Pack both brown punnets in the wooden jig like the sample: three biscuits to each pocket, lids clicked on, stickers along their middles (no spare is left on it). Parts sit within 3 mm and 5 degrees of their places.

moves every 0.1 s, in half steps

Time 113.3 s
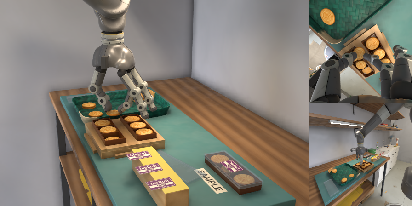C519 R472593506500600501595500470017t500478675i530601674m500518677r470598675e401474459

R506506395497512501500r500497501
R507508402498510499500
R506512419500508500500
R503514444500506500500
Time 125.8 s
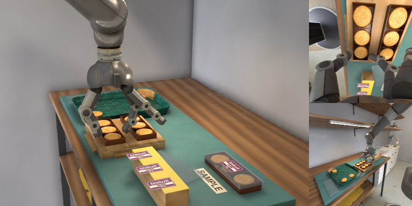C519 R472598481500600499593501537052t500462676i530624657m500536678r470624658e399472449

R500476500
R500484500
hold
hold
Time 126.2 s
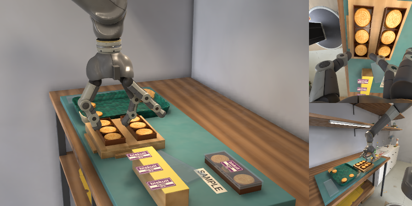C519 R472593481500600499593501537052t500462676i530625657m500536678r470625657e397471448

R500502500
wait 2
Rt500495501m500504501
Rt500475503i500499501m500525503r500499501
Rt500447497m500552498r500496502
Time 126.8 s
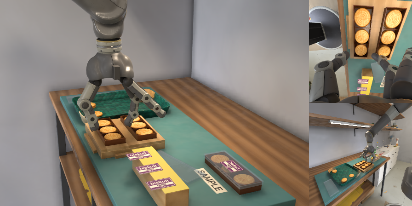C519 R472593481500600499593501537066t500455678i530624657m500544680r470624657e397471448

Rt500432484i500495502m500558490r500498501
Rt500442477i500496501m500547485r500497501
Rt500464480i500497500m500535482r500498500
Rt500485490
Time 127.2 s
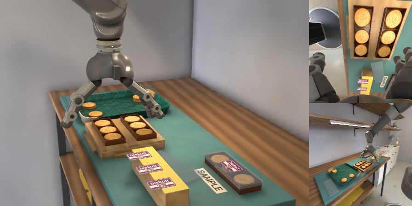C519 R472593481500600499593501537152t500386660i530618660m500612665r470619660e397471448

Rm500511493r500499500
hold
R503500499t500513510i500495503m500495503r500495503
R512494492501510498500t500512510i500487509m500487509r500487509
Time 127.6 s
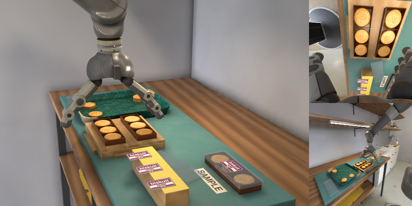C519 R473593481500600499593500536152t500389663i530615662m500615662r470616662e397471448

R525490483501522498500i500487509r500487509
R539492472501538498500t500512508i500490507m500490507r500490507
R554498463501550498500t500511507i500488507m500488507r500489507
R561506457501556498500t500501500i500497502m500497502r500497502
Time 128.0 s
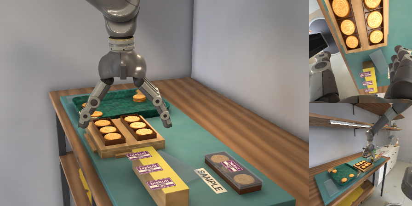C519 R483591475501600500600499505152t500402673i530600672m500600672r470601672e400472448

R564508456502558496500t500502501i500497502m500497502r500496502
R564512456500558496500t500502501i500498501m500498501r500496502
R564514456499560497500t500502501i500495503m500495503r500495503
R564518456499560497500t500502502
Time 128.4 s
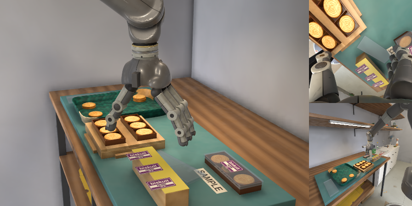C519 R495593466502600499594498465152t500402673i530598673m500598673r470598674e410476450

R564522456498558495500t500502501i500497502m500496502r500497502
R560526459498554495500t500503502i500496502m500496502r500496502
R553528465497548497500i500496502m500497502r500496502
R538530473499534497500i500497502
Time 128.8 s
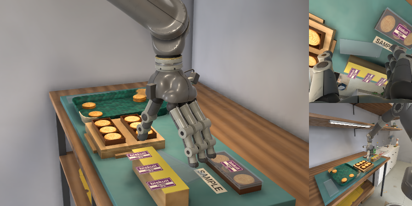C519 R510599457503600496568495427152t500405675i530593676m500594676r470593676e420482453

R521528483499520497500i500501500m500501499r500501500
R508516493i500500501m500499501r500500501
R503506499t500502501i500499500r500501500
Rt500501500m500499501r500498501
R497502501500500500500t500500499i500499500
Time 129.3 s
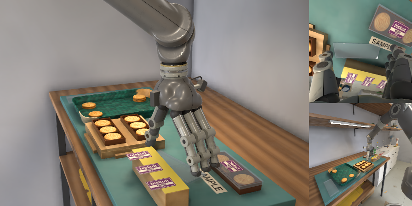C519 R512602455504600496564494423152t500406675i530592677m500593677r470594677e424484454

Rt500499499
R500502500t500499500
hold
hold
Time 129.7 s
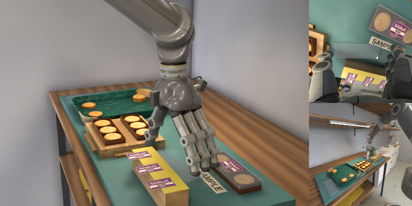C519 R512602455504600496564494423152t500405675i530592677m500593677r470592677e424484454

R498510499
R498518499
R498522499500502500500
R500518500
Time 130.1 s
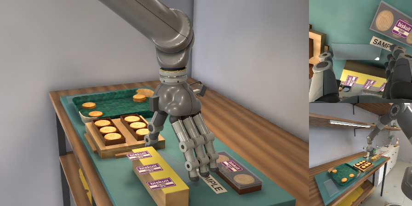C519 R511604455503600496563494423152t500406675i530592677m500593677r470592677e425485455

R503510497
R505504494
R509502489
R511502485
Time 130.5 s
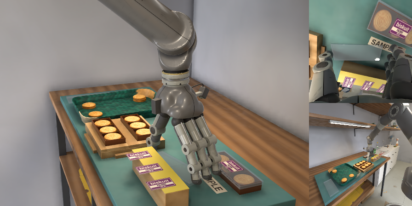C519 R513605454504600496563494423152t500405675i530592677m500593677r470592677e426486454

R510502487
R506502492
R502500496
R500496500
